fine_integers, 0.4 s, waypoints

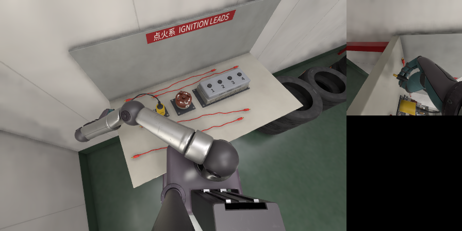R 374 510 51, 29 -68 -68, 95 31 9, 10, tips 15 33 124, 24 58 126, 7 58 125, -9 41 57, -21 41 52. Base. Camera 3 157 836, 43 -1 -90, -2 -100 0
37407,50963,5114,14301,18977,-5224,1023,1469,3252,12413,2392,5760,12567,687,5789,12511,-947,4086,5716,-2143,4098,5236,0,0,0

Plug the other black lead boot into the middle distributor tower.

37482,50959,7700,14304,18973,-5236,0,1681,5040,11805,2195,4775,12202,600,5030,12158,-1029,4263,5591,-2141,4190,5049,-3,-15,0
